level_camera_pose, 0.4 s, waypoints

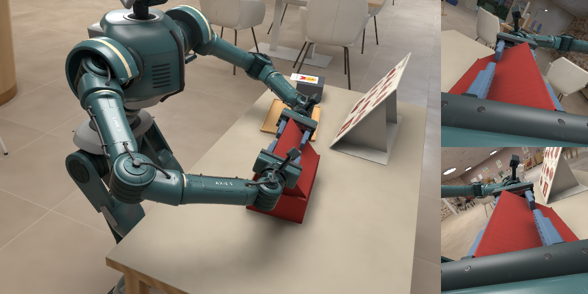R 214 585 956, 34 0 94, 92 21 -33, 59. L 237 586 1021, -33 2 -94, -92 -23 32, 59. Base. Camera 746, 4 52 85, 100 -7 0
R553646489534500594592521467059 L559647505467502406408477532059 B500500500

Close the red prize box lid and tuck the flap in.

R547656493534499594592480467059 L552656506467501406407519533059
